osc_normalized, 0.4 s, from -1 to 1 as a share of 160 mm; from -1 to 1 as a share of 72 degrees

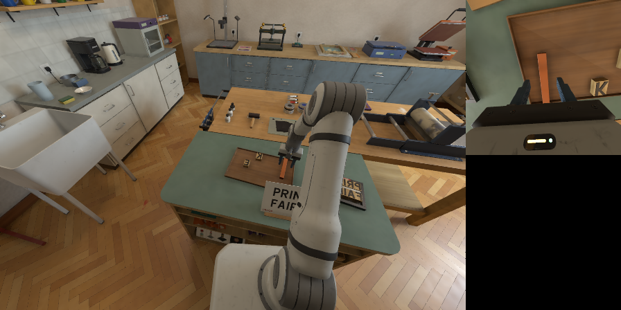R 601 -107 83, 0 0 -100, 31 95 0, 54. Base. Camera 4 155 769, 69 4 -73, 6 -100 0

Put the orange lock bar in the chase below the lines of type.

[0.001, 0.000, -0.064, 0.000, 0.000, 0.000, 0.51, 0.000, 0.000, 0.000]
